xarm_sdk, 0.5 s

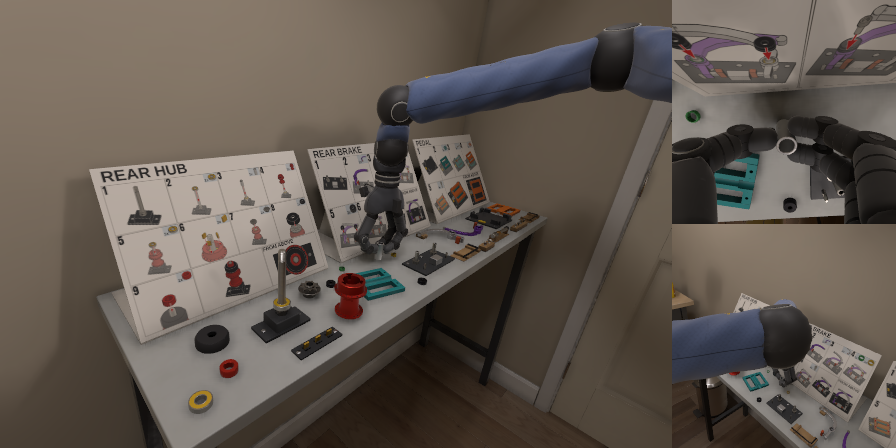R 735 -626 29, -1 0 -100, -51 -86 0, 9, tips 0 -18 158, 15 13 160, -15 14 160. Base. Camera 548 162 421, 34 -86 -38, -92 -39 7
arm.set_servo_cartesian([735.5, -626.5, 29.0, 179.8, 0.3, -30.9])
arm.set_gripper_position(48)
arm.move_thumb(0.0, -17.8, 157.6)
arm.move_index(15.2, 12.9, 160.0)
arm.move_middle(-15.2, 13.7, 159.9)
base.move(0.0, 0.0, 0.0)

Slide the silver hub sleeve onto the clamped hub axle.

arm.set_servo_cartesian([746.0, -573.8, 87.8, 180.0, 0.2, -30.4])
arm.set_gripper_position(0)
arm.move_thumb(0.0, -15.5, 156.0)
arm.move_index(15.2, 11.6, 158.9)
arm.move_middle(-15.2, 11.2, 158.5)
